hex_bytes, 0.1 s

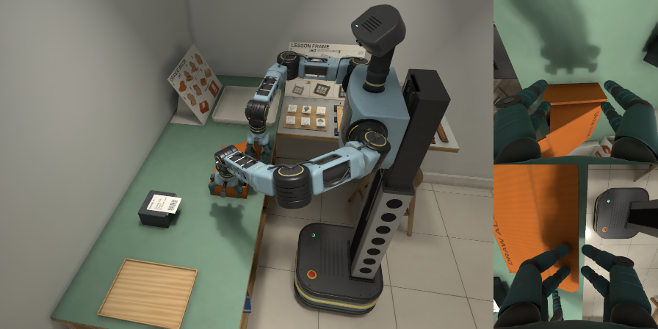R 21 866 968, 1 100 0, 98 -1 -18, 16, tips 19 -16 131, 19 16 131, -19 16 131, -19 -16 131. L -106 911 834, -11 96 25, -98 -14 12, 80, tips 18 48 131, 19 -48 131, -19 -48 131, -19 48 131. Base. Camera 1027, -2 68 73, 100 3 0

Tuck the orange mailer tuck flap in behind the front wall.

7F480B816800800800DD08008008008008008008008008008008008007BF81987C81D7F380448F800800800800800800800800800800800800800800800
